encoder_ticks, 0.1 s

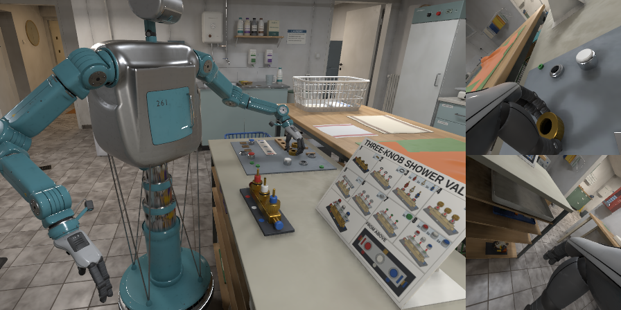R joints -28 48 10 102 45 -36 5, 331 -461 798, 0 0 -100, 100 0 0, 96, tips 15 -12 123, 21 106 124, 4 106 125. L joints -8 54 18 60 90 -51 -58, 343 635 825, 0 0 -100, -99 13 0, 42, tips 15 -17 124, 24 -74 125, 6 -73 125. Torso joints 377. Base. Camera 915 -680 1337, -56 75 -36, 80 60 1
1730,2592,2158,3211,2557,1638,2100,96,15,-12,123,21,106,124,4,106,125,1959,2665,2247,2731,3070,1471,1392,42,15,-17,124,24,-74,125,6,-73,125,377,0,0,2048

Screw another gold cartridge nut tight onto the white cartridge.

1730,2592,2158,3211,2557,1638,2100,96,15,-12,123,21,106,124,4,106,125,1955,2667,2250,2735,3070,1471,1395,26,16,-33,121,23,-66,124,6,-66,123,377,0,0,2048
